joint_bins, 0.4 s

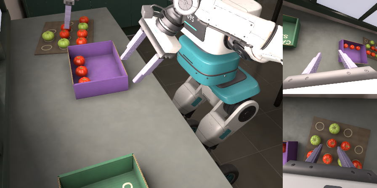R joints 121 57 -114 73 -81 84 24, 567 -452 96, 24 -4 -97, -19 -98 0, 65. L joints 142 61 -111 109 -66 73 59, 481 222 224, 46 -32 -83, 10 -91 41, 75. Torso joints 216. Base. Camera 714 852 673, -30 -71 -63, -92 39 0

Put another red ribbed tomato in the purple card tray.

122 141 132 97 123 124 90 136 128 128 128 128 128 128 128 150 128 128 128 128
